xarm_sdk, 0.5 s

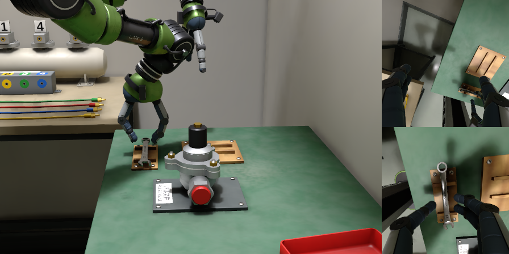R 328 122 55, 0 3 -100, 100 -1 0, 33, tips 0 -26 146, 12 24 147, -12 23 147. L 457 324 192, 0 0 -100, 26 -97 0, 126, tips 0 75 145, 12 -73 147, -12 -74 147. Base. Camera 366 -1021 457, 6 95 -32, 100 -6 0
right.set_servo_cartesian([327.9, 122.5, 55.2, 179.8, -1.7, 89.7])
right.set_gripper_position(220)
right.move_thumb(0.0, -26.1, 145.9)
right.move_index(11.5, 24.3, 146.8)
right.move_middle(-11.5, 23.0, 146.7)
left.set_servo_cartesian([457.2, 324.1, 192.0, -179.9, -0.1, 15.0])
left.set_gripper_position(850)
left.move_thumb(0.0, 75.3, 145.4)
left.move_index(11.5, -73.5, 146.9)
left.move_middle(-11.5, -73.6, 146.9)
base.move(0.0, 0.0, 0.0)

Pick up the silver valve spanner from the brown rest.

right.set_servo_cartesian([328.2, 125.1, 52.6, 179.9, -0.8, 90.2])
right.set_gripper_position(135)
right.move_thumb(0.0, -17.7, 143.8)
right.move_index(11.5, 18.4, 145.3)
right.move_middle(-11.5, 17.1, 145.1)
left.set_servo_cartesian([457.2, 324.0, 192.0, -179.9, -0.1, 15.0])
left.move_index(11.5, -73.8, 146.8)
left.move_middle(-11.5, -73.4, 147.2)
